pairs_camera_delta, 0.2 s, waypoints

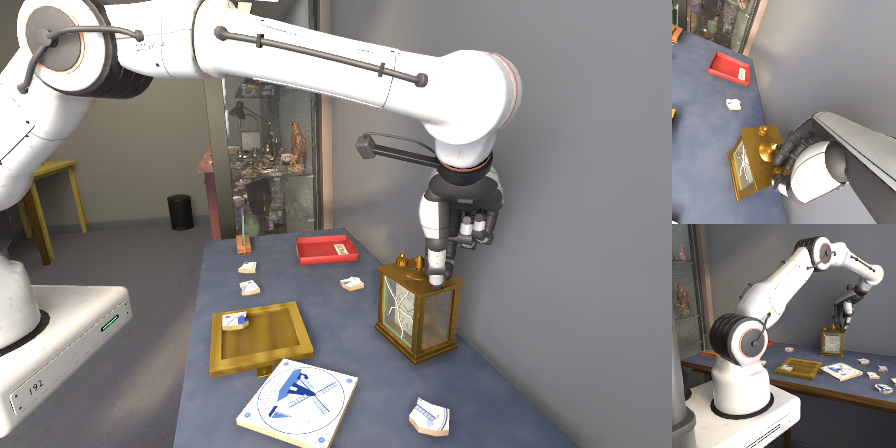R 164 77 560, 0 96 30, 36 -27 89, 13, tips 22 50 177, 34 83 177, 9 85 178, -14 61 79, -31 60 72. Base. Camera 398, -1 -96 -30

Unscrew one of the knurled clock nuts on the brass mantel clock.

position x=-1 y=-2 z=+1 rotation rx=+0.1 ry=+25.1 rz=+7.9 grip=+10 thumb thumb_x=+0 thumb_y=-6 thumb_z=+0 index index_x=+0 index_y=+5 index_z=+0 middle middle_x=+0 middle_y=+6 middle_z=+1 ring ring_x=+0 ring_y=+0 ring_z=+0 little little_x=+1 little_y=-1 little_z=+1 | base forward=-1 left=+0 turn_left=+0.0
